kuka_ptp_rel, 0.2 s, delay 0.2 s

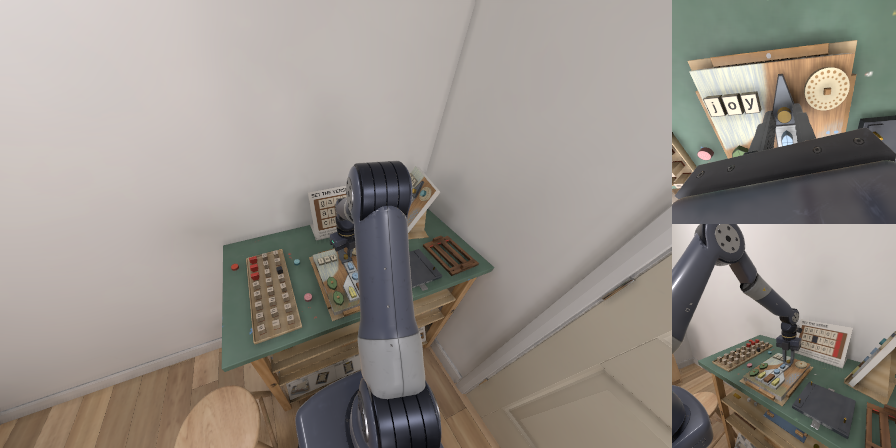R joints 13 46 80 0 54 -24, 543 -111 49, 0 0 -100, 19 -98 0, 27. Torso joints 517. Base. Camera 21 124 702, 71 -26 -65, -35 -94 0

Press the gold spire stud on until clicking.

PTP_REL {A1 -0.07, A2 -1.09, A3 -0.33, A4 0.00, A5 1.42, A6 0.07}
